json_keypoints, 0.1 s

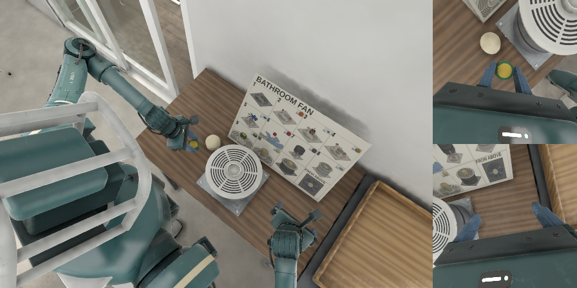R 392 -296 155, 52 6 -85, 11 -99 -1, 110. L 341 126 102, 28 -31 -91, -74 -67 0, 38. Base. Camera 155 -243 1051, 24 30 -92, 73 -68 -4
{"right": {"points": [329.5, -303.6, 256.9, 385.2, -231.6, 155.2, 399.3, -360.8, 154.5]}, "left": {"points": [307.1, 163.6, 210.9, 319.2, 106.7, 101.9, 362.5, 145.6, 102.0]}, "base": [0.0, 0.0, 0.000]}

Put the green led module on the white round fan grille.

{"right": {"points": [329.5, -303.8, 256.7, 385.2, -231.7, 155.0, 399.3, -360.9, 154.3]}, "left": {"points": [314.4, 135.5, 248.0, 327.4, 81.4, 138.9, 364.9, 112.1, 138.9]}, "base": [0.0, 0.1, 0.000]}
